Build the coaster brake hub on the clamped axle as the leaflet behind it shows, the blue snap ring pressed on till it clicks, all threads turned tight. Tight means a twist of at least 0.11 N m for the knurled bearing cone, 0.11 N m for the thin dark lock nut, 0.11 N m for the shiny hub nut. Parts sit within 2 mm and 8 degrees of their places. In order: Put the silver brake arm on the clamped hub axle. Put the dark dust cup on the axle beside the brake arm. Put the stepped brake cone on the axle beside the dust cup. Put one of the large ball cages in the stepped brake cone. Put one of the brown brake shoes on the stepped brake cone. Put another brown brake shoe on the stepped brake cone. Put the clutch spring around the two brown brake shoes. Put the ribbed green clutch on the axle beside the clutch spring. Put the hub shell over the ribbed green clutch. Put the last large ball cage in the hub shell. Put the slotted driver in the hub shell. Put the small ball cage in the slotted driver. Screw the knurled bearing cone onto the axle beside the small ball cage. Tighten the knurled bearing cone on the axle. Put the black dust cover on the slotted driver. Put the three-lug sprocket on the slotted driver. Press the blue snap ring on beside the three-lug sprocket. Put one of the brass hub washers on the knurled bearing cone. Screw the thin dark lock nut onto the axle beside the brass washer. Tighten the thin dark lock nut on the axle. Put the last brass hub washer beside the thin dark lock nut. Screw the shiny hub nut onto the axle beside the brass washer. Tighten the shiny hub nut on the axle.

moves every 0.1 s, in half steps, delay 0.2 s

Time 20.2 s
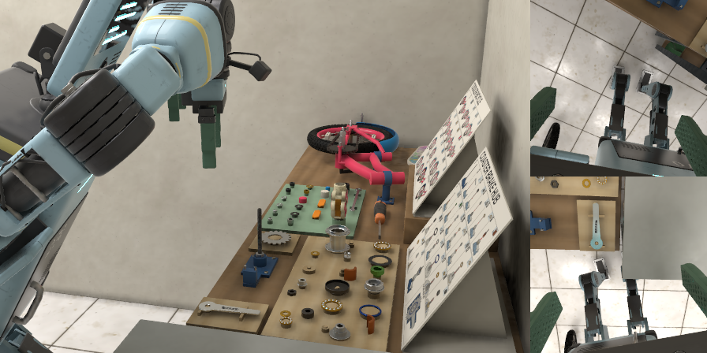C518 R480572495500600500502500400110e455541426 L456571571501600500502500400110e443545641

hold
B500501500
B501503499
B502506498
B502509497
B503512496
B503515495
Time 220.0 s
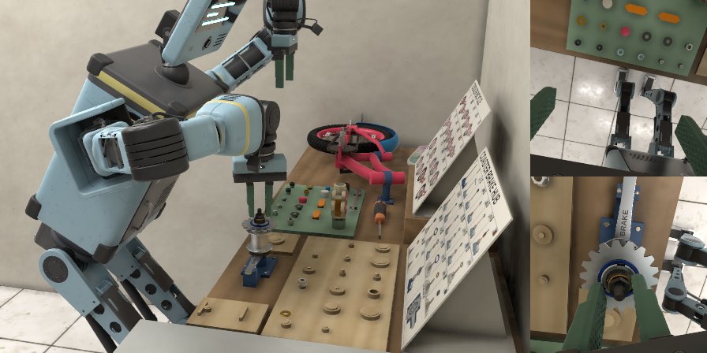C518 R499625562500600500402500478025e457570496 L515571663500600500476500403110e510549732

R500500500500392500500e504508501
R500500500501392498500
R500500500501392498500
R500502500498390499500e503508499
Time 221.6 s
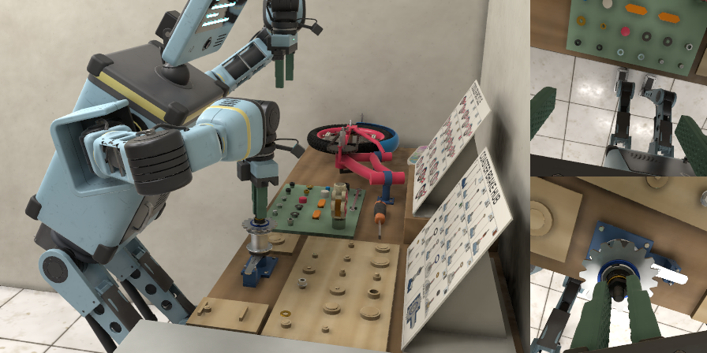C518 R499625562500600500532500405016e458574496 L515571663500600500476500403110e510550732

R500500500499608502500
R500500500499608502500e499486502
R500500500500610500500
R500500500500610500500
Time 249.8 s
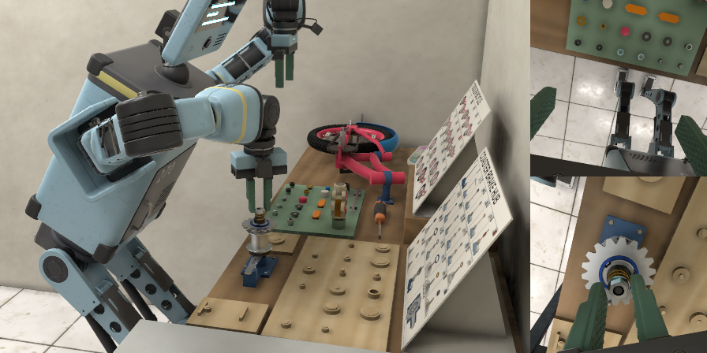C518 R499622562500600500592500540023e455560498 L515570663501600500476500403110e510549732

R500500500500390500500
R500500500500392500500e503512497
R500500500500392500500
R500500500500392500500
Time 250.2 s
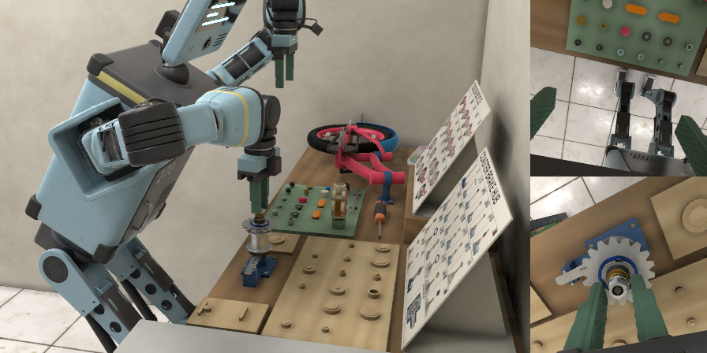C518 R499622562500600500535500594023e456564497 L515571663500600500476500403110e510549732

R500500500500392500500e501512496
R500500500501392498500
R498500499500390500500
R500500500500390500500e503510499
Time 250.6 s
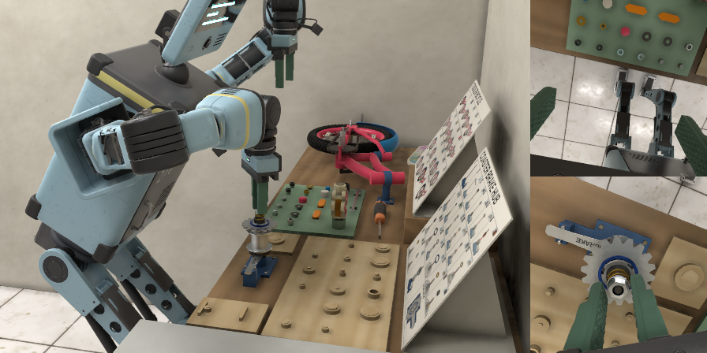C518 R499622562500600500457500590023e457566497 L515571663500600500476500403110e510549732

R502500501500392500500
R500500500500392500500
R500502500500392500500e503510499
R500500500500390500500
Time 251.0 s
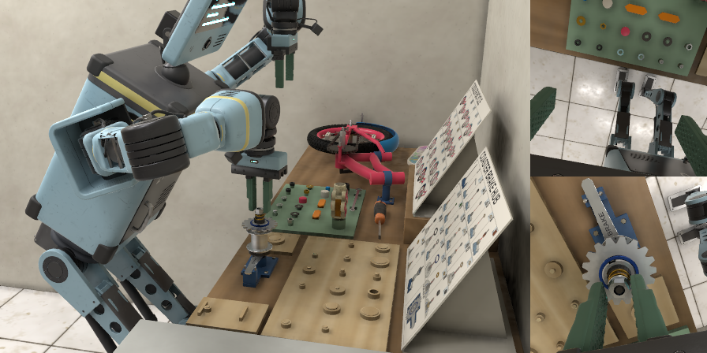C518 R499622562500600500405500531023e457569496 L515571663500600500476500403110e510550732

R500500500500390500500
R500500500500392500500e503512499
R500500500500392500500
R500500500500392500500e501508498
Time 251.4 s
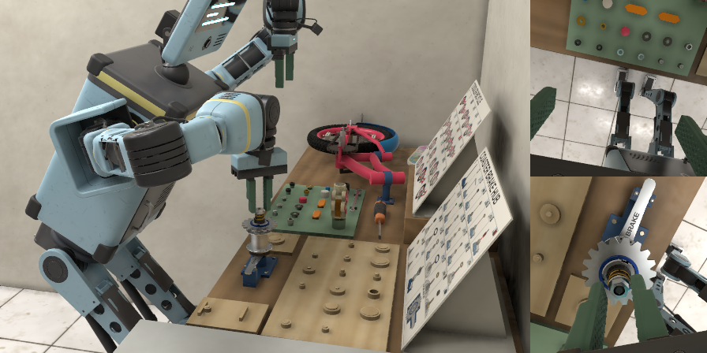C518 R499622562500600500412500453023e458572496 L515571663500600500476500403110e510549732

R500502500500392500500
R500500500500392500500
R500500500500390500500e504508501
R500500500500398500500
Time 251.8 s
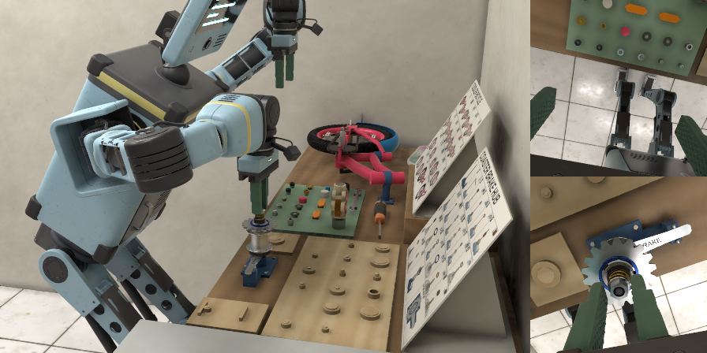C518 R499622562500600500472500404023e458574496 L515571663500600500476500403110e510550732

R500500500500436500500
hold
R500500500
R500500500500500500477
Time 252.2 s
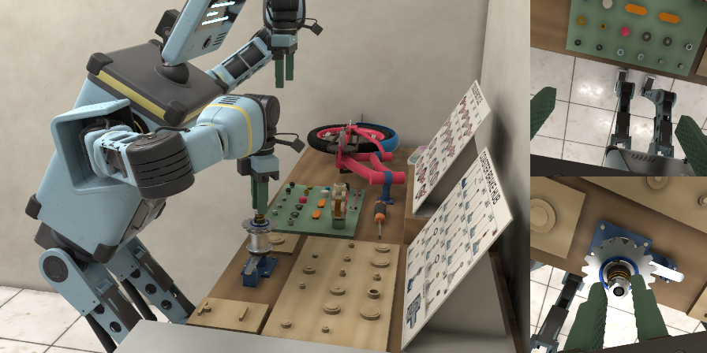C518 R499622562500600500540500408023e459576496 L515571663500600500476500403110e510549732

hold
hold
hold
R500500500500508500500
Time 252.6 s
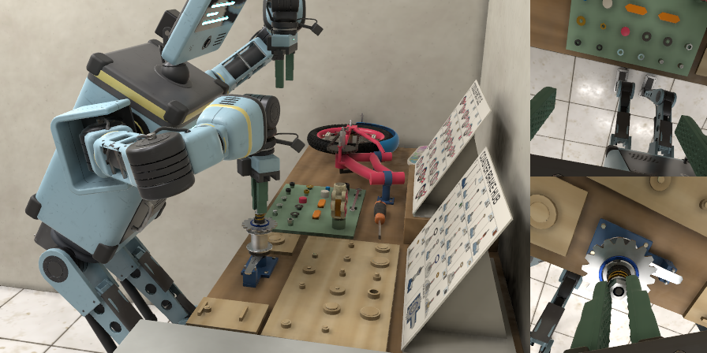C518 R499622562500600500540500408014e459576496 L515571663500600500476500403110e510549732

R500500500500546500500
R500500500500586500500e497488501
R500500500500606500500
R500500500500608500500
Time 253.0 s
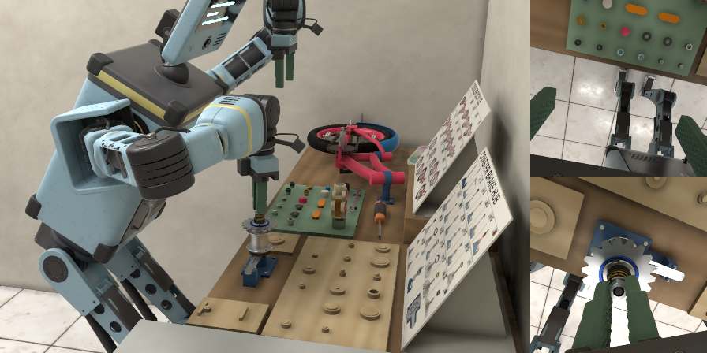C518 R499622562500600500527500404014e459576496 L515571663500600500476500403110e510549732

R500500500500610500500e497488501
R500500500500610500500
R500500500500610500500e497482503
R499500502500610500500
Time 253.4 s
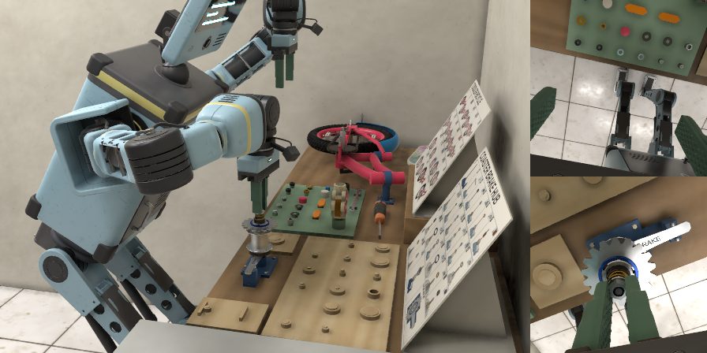C518 R499622562500600500450500413014e458573496 L515571663500600500476500403110e510549732

R499500502500610500500
R499500502500610500500e497488501
R499500502500610500500
R501500503502610501500
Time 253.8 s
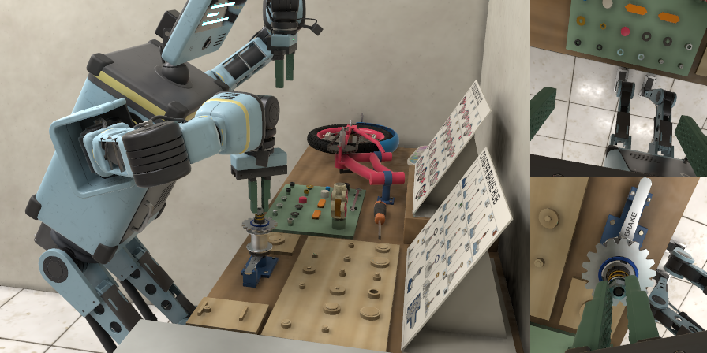C518 R499622561500600500403500477014e457571496 L515571663500600500476500403110e510549732

R501500503502610501500e496486501
R502500501500610500500
R502500501500610500500
R502498501500610500500e497484503
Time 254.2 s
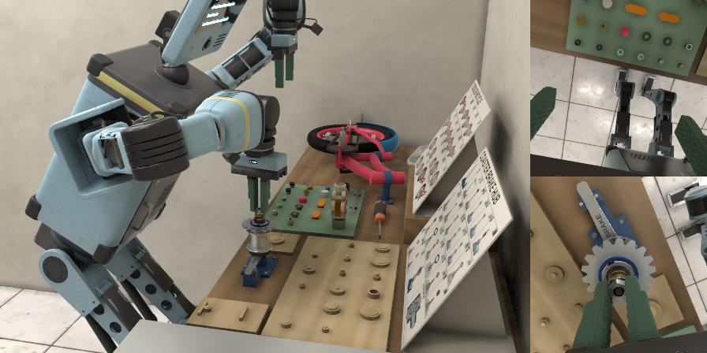C518 R498622562500600500416500555014e457568496 L515570663500600500476500403110e510549732

R502498501500610500500
R502498501500610500500
R502498501500610500500e497486503
R502498501500610500500
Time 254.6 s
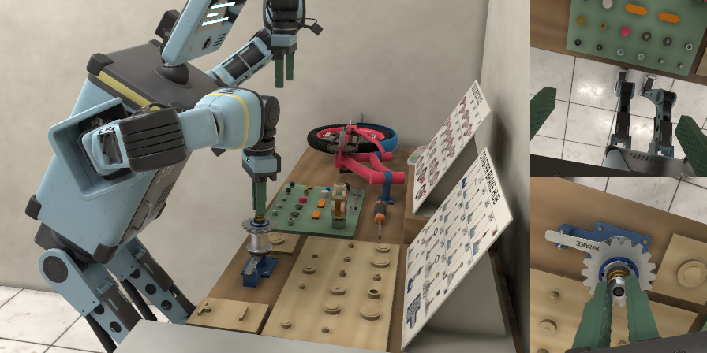C518 R498622562500600500482500598014e456565497 L515571663500600500476500403110e510549732

R502498501500610500500
R502498501500610500500e496480505
R502498501500610500500
R502498501500610500500
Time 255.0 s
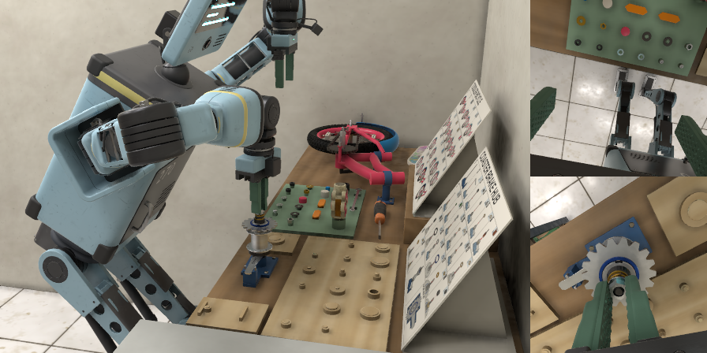C518 R498622562500600500559500580014e456563497 L515571663500600500476500403110e510550732

R502498501500610500500
R500498500500602500500e494482504
R500498500500564500500
R500498500500524500500
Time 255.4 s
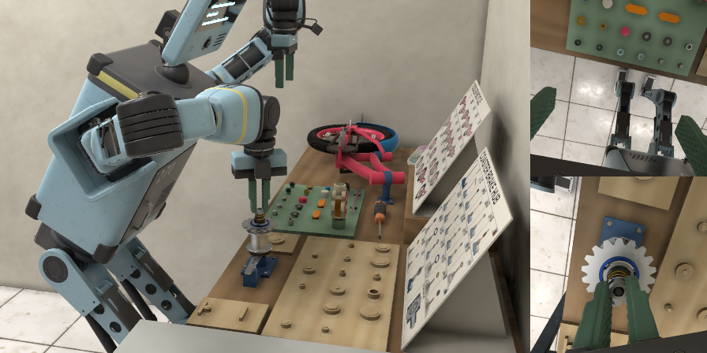C518 R499622562500600500600500503014e455558499 L515571663500600500476500403110e510549732

hold
hold
hold
hold
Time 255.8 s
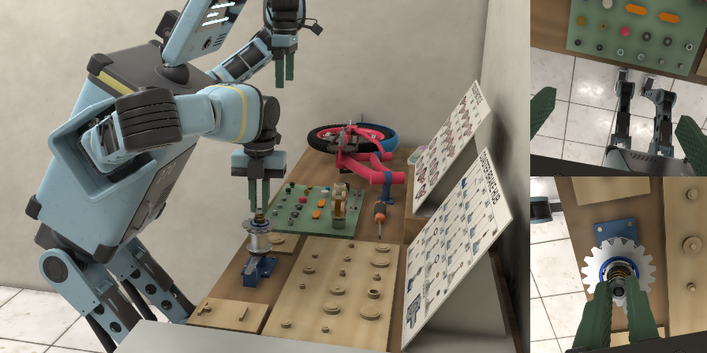C518 R499622562500600500599500483014e454558499 L515571663500600500476500403110e510549732

hold
R500496500
hold
hold
R500496500500500500510
R500496500500500500509
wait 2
R500502500500476500500
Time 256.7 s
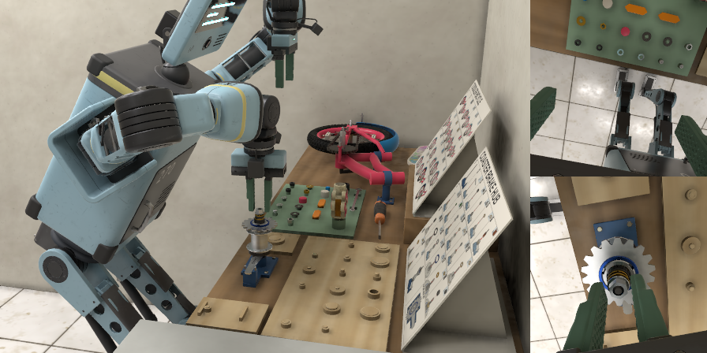C518 R499622562500600500599500483023e454557499 L515571663500600500476500403110e510549732

R500500500500434500500
R500500500500402500500e503512497
R500500500500392500500
R500500500500392500500
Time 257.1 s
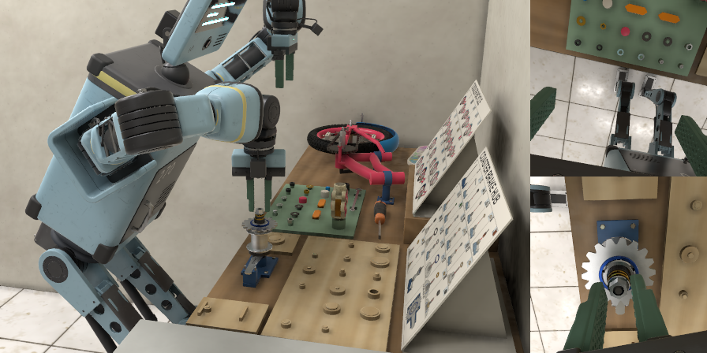C518 R499622562500600500600500505023e455559498 L515571663500600500476500403110e510549732

R500500500500392500500e505514497
R501502498500392500500
R500502500500390500500
R500500500501390498500e501514496
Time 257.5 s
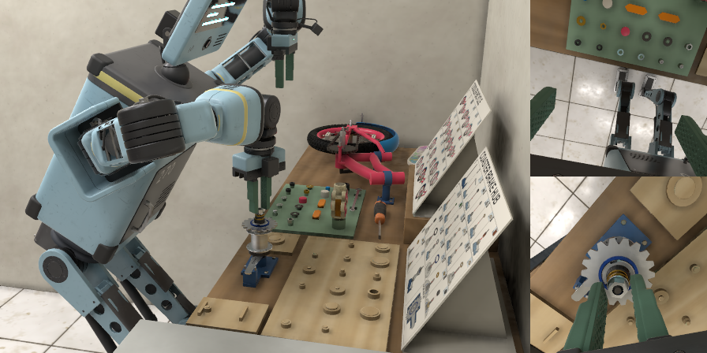C518 R499622562500600500558500582023e456563497 L515570663500600500476500403110e510549732

R500500500501392498500
R500500500500392500500
R500500500500392500500e503510499
R500500500500392500500
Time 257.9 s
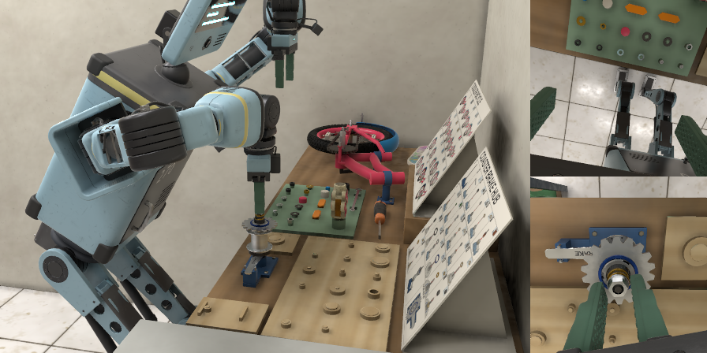C518 R499622562500600500491500600023e456565497 L515571663500600500476500403110e510549732

R500500500500392500500
R500500500500390500500e504512499
R500500500500390500500
R500500500500392500500e499508496
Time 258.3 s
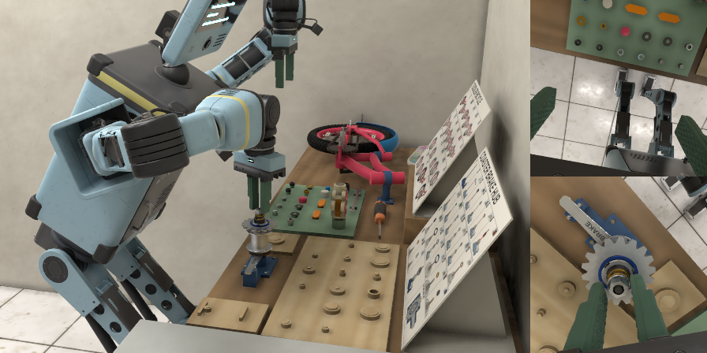C518 R499622562500600500422500563023e457568496 L515571663500600500476500403110e510550732

R500500500500392500500
R500500500500392500500
R500500500500390500500e503510499
R500500500500390500500
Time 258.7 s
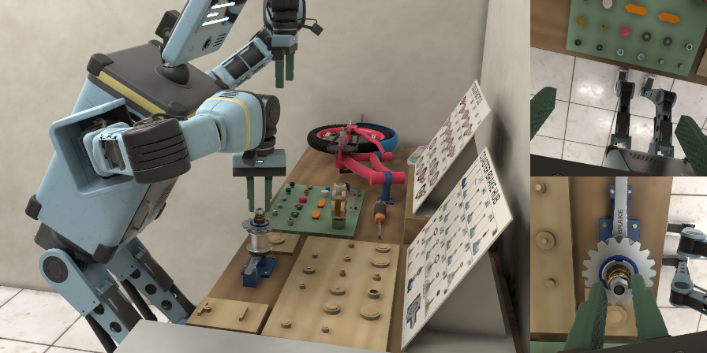C518 R499622562500600500401500487023e458570496 L515571663500600500476500403110e510550732

R500500500500392500500
R500502500500392500500e503512499
R500500500500392500500
R500500500500392500500e504510501
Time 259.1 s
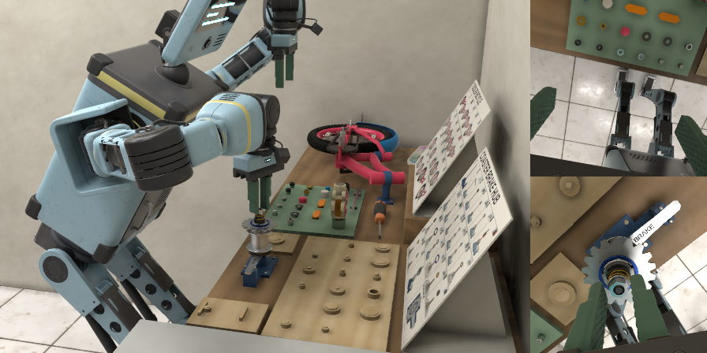C518 R499622562500600500441500419023e458573496 L515571663500600500476500403110e510549732

R500500500500390500500
R500500500500414500500e502504501
R500500500500458500500
hold
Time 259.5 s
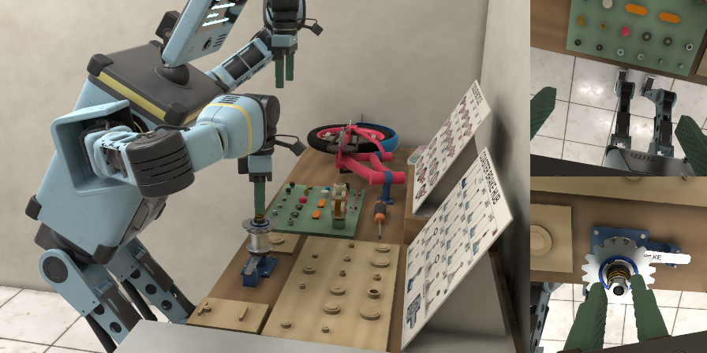C518 R499622562500600500517500401023e459576496 L515571663500600500476500403110e510550732

hold
R500500500500500500477
hold
hold
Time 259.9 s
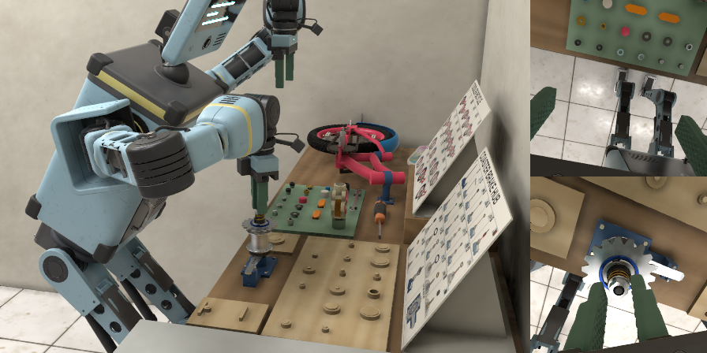C518 R499622562500600500535500406023e459575496 L515571663500600500476500403110e510549732

hold
R500500500500526500500
R500500500500568500500
R500500500500598500500e497488501
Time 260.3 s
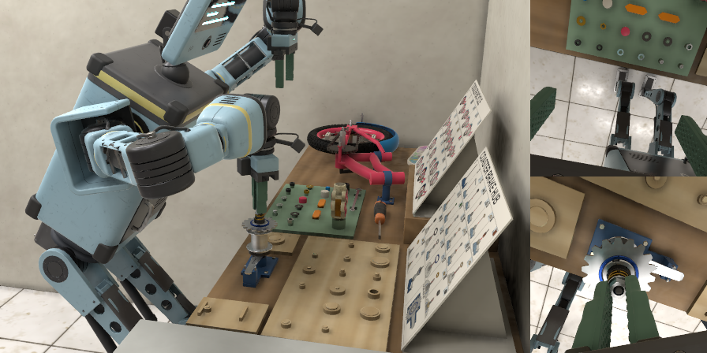C518 R499622562500600500535500406014e459575496 L515571663500600500476500403110e510549732

R500498500500608500500
R500498500500608500500
R500498500500608500500e497490501
R500498500500608500500
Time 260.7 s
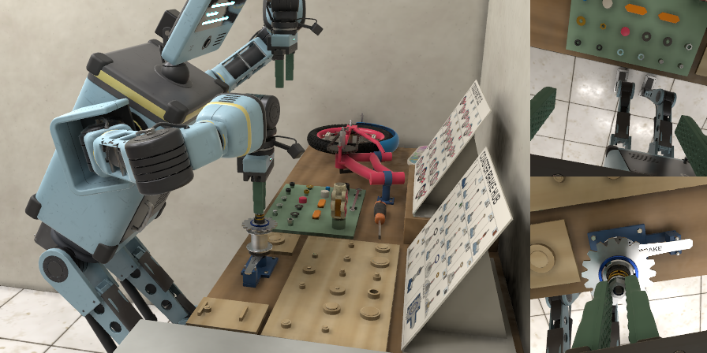C518 R499622562500600500474500404014e458574496 L515571663500600500476500403110e510549732

R500498500500610500500e497482503
R500498500500610500500
R500498500500608500500
R500498500500608500500e499488504
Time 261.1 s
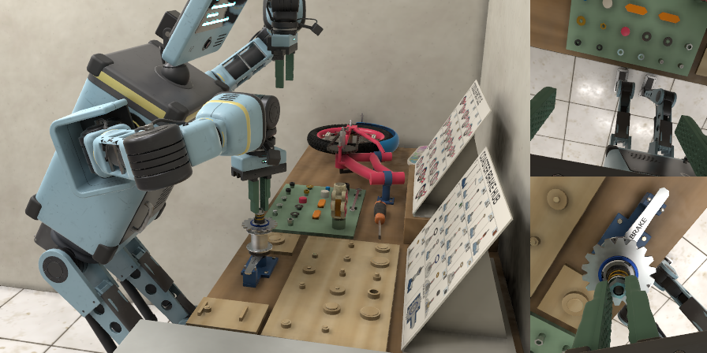C518 R499622562500600500412500452014e458571496 L515570663500600500476500403110e510549732

R500498500500610500500
R502498501500610500500
R502498501500608500500e499486504
R502498501500608500500
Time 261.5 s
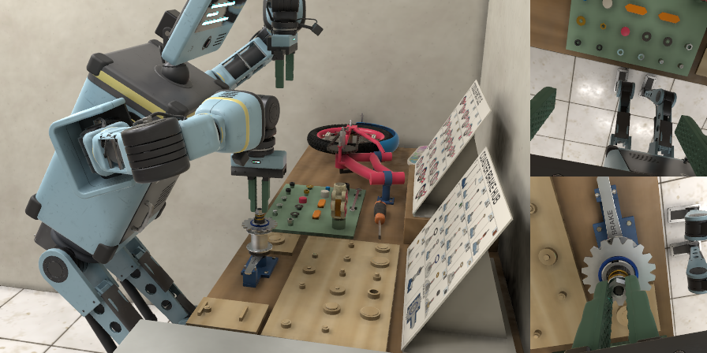C518 R499622562500600500408500540014e457569496 L515571663500600500476500403110e510549732

R502498501500610500500e497484503
R502498501500608500500
R502498501500608500500e497484503
R502498501500608500500
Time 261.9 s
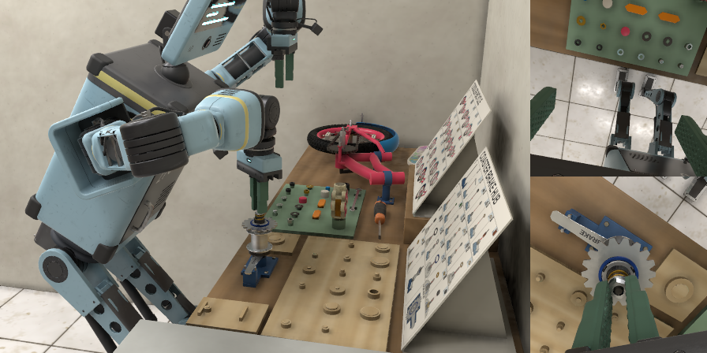C518 R498622562500600500465500594014e456566497 L515571663500600500476500403110e510549732

R502498501500610500500e495482503
R502498501500610500500
R502498501500608500500
R502498501500608500500e496482505
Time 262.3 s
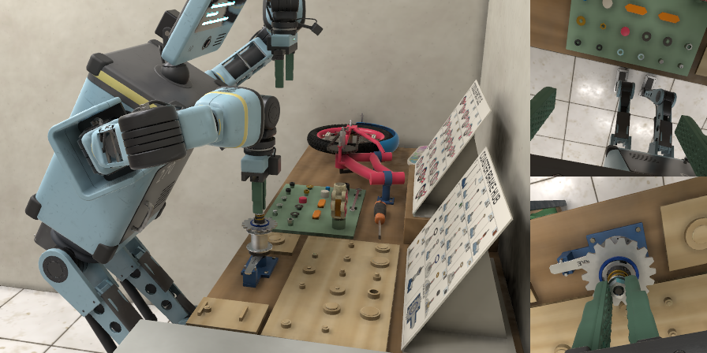C518 R498622562500600500534500594014e456563497 L515571663500600500476500403110e510549732

R502498501500610500500
R502498501500610500500
R500498500500608500500e496484505
R500498500500584500500
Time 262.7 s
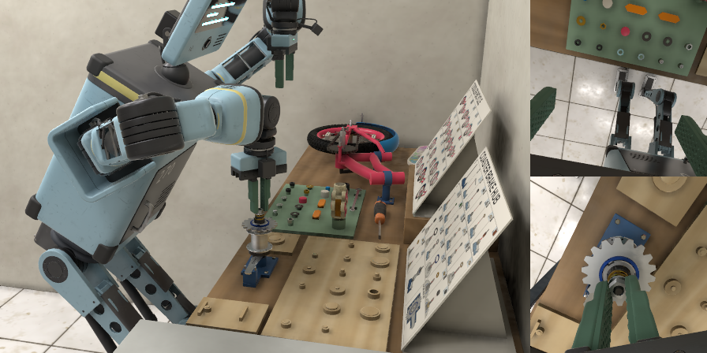C518 R499622562500600500595500531014e455560498 L515571663500600500476500403110e510549732

R500498500500542500500
hold
hold
R500498500500500500510
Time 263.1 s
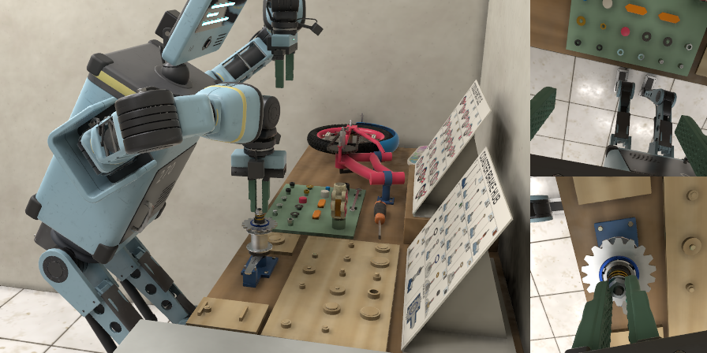C518 R499622562500600500599500483014e455558499 L515571663500600500476500403110e510549732

R500498500500500500509
hold
hold
R500500500500492500500
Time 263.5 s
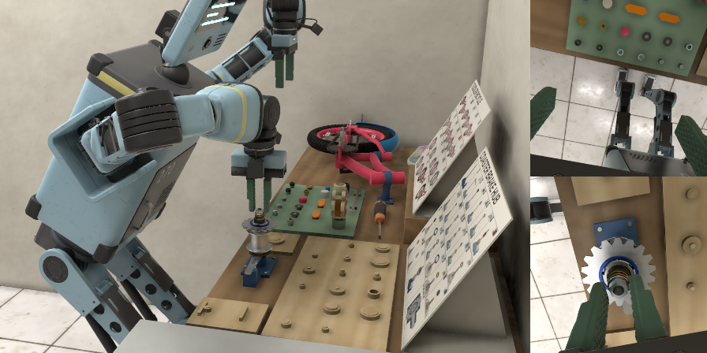C518 R499622562500600500599500483023e454558499 L515571663500600500476500403110e510549732

R500500500500454500500
R500500500500414500500e503512497
R500500500500396500500
R500500500500392500500e503512497
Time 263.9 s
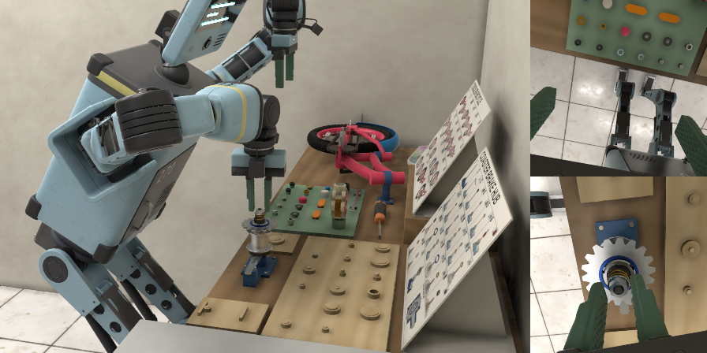C518 R499622562500600500600500497023e455559498 L515571663500600500476500403110e510549732

R500500500500392500500
R500502500500392500500
R500502500501390498500e501512496
R500500500501392498500
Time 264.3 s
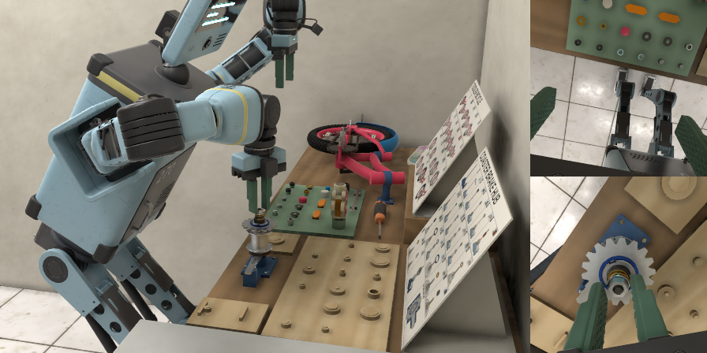C518 R499622562500600500573500568023e455562498 L515571663500600500476500403110e510549732

R500500500500392500500
R500502500500392500500
R501500498500390500500e503510499
R500500500500390500500
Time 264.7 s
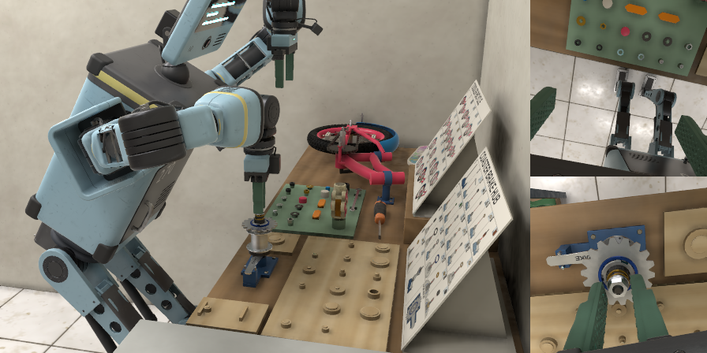C518 R499622562500600500501500600023e456565497 L515571663500600500476500403110e510549732

R500500500500392500500
R500500500500392500500e503512499
R500500500500392500500
R500500500500390500500
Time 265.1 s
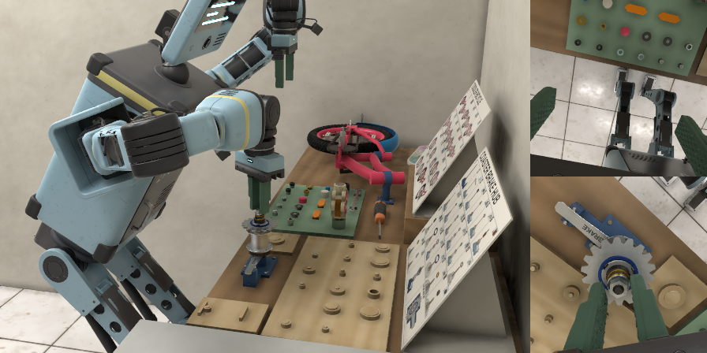C518 R499622562500600500429500570023e457568496 L515571663500600500476500403110e510549732

R500500500500390500500e503508499
R500500500500392500500
R500500500500392500500
R500502500500392500500e503512499
